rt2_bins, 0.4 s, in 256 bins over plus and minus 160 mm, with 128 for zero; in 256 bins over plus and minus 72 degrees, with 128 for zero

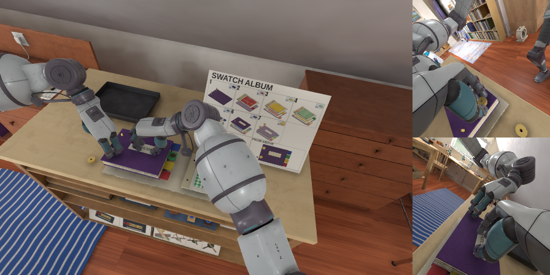R 694 4 99, -5 29 -96, -15 95 29, 27, tips 21 34 153, 30 81 155, 6 82 154. L 640 117 96, 0 2 -100, 27 96 2, 15, tips 20 -40 153, 34 -77 155, 9 -74 154. Base. Camera 369 -301 672, 61 19 -77, 37 -92 7

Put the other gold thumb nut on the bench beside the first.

0 128 128 128 128 128 128 193 128 128 128 128 128 128 128 128 128 127 127 129 128 128 187 254 128 128 128 128 128 128 128 128 128 128 128 128
